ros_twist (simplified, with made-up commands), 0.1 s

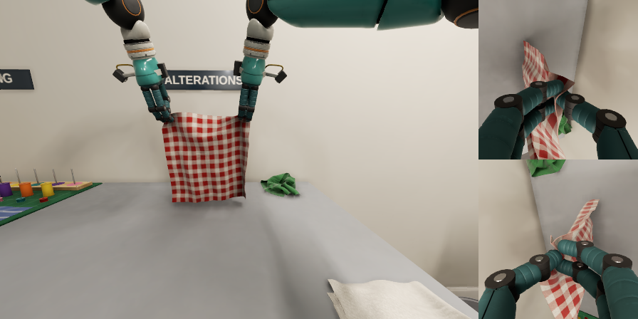R 677 -17 1053, 46 14 -87, -89 7 -46, 0, tips 0 -4 142, 12 8 145, -12 3 144. L 680 213 1050, 46 -9 -88, 89 5 46, 0, tips 0 4 145, 12 -2 146, -12 -4 148. Base. Head 0 11. Camera 196 0 1019, 98 0 -20, 0 -100 0

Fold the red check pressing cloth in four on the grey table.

right_twist: {linear: {x: 0.003, y: 0.000, z: -0.005}, angular: {x: 0.00, y: 0.00, z: 0.00}}
right_gripper: {position: 0.000}
right_thumb: {thumb_x: 0.000, thumb_y: 0.000, thumb_z: 0.000}
right_index: {index_x: 0.000, index_y: 0.000, index_z: 0.000}
right_middle: {middle_x: 0.000, middle_y: 0.000, middle_z: 0.000}
left_twist: {linear: {x: 0.000, y: 0.000, z: 0.000}, angular: {x: 0.00, y: 0.00, z: 0.00}}
left_gripper: {position: 0.000}
left_thumb: {thumb_x: 0.000, thumb_y: 0.000, thumb_z: 0.000}
left_index: {index_x: 0.000, index_y: 0.000, index_z: 0.000}
left_middle: {middle_x: 0.000, middle_y: 0.000, middle_z: 0.000}
cmd_vel: {linear: {x: 0.000, y: 0.000}, angular: {z: 0.00}}
head: {pan: 0.00, tilt: 0.00}
